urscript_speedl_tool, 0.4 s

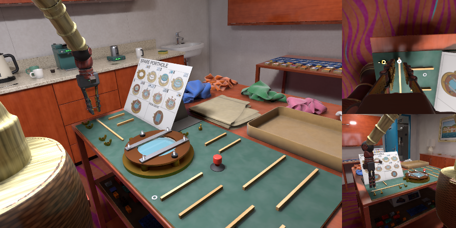R -414 407 1072, 0 100 0, 79 0 61, 24. Base. Camera 487, -3 40 92, 100 8 0

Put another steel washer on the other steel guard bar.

speedl(in_tool([-0.001, 0.002, 0.085, 0.01, -0.01, -0.01]), a=5)
rq_move(232)
set_base([0.000, 0.000, 0.000])
